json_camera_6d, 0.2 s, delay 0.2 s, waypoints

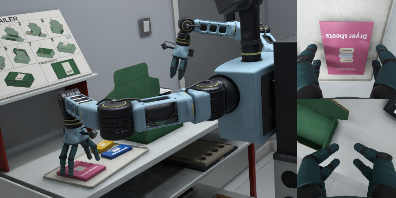R 126 -107 1796, -15 94 31, 26 -27 93, 28, tips 19 -22 131, 19 22 131, -19 22 131, -19 -23 131. L -227 216 1369, 11 96 24, -56 26 -79, 112, tips 19 65 131, 19 -65 131, -19 -65 131, -19 65 131. Base. Camera 1412, -11 -96 -25
{"right": {"position": [0.126, -0.107, 1.796], "rotation": [-0.955, -0.218, 0.202, 0.258, -0.269, 0.928], "gripper": 0.028, "thumb": [0.019, -0.022, 0.131], "index": [0.019, 0.022, 0.131], "middle": [-0.019, 0.022, 0.131], "ring": [-0.019, -0.023, 0.131]}, "left": {"position": [-0.227, 0.216, 1.369], "rotation": [0.823, 0.047, -0.566, -0.557, 0.265, -0.787], "gripper": 0.112, "thumb": [0.019, 0.065, 0.131], "index": [0.019, -0.065, 0.131], "middle": [-0.019, -0.065, 0.131], "ring": [-0.019, 0.065, 0.131]}, "base": [0.000, 0.000, 0.000]}

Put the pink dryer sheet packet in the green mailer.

{"right": {"position": [0.126, -0.106, 1.797], "rotation": [-0.953, -0.221, 0.208, 0.266, -0.276, 0.924], "gripper": 0.029, "thumb": [0.019, -0.022, 0.131], "index": [0.019, 0.023, 0.131], "middle": [-0.019, 0.023, 0.131], "ring": [-0.019, -0.023, 0.131]}, "left": {"position": [-0.225, 0.234, 1.373], "rotation": [0.816, 0.050, -0.576, -0.567, 0.262, -0.781], "gripper": 0.112, "thumb": [0.019, 0.065, 0.131], "index": [0.019, -0.065, 0.131], "middle": [-0.019, -0.065, 0.131], "ring": [-0.019, 0.065, 0.131]}, "base": [0.001, 0.000, 0.000]}
